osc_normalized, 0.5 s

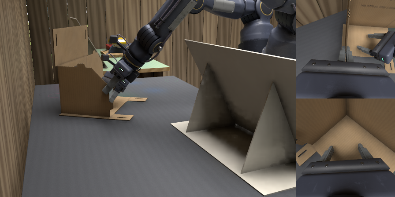R 711 117 19, 53 40 -75, 60 -80 0, 80. L 666 230 98, 64 -15 -75, -23 -97 -1, 2. Base. Camera 522 1199 351, 1 -96 -28, -100 -1 0

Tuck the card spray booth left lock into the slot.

[-0.326, 0.108, 0.166, 0.143, -0.090, 0.347, 0.82, 0.003, 0.002, -0.003, 0.000, 0.000, 0.000, 1.00, 0.000, 0.000, 0.000]
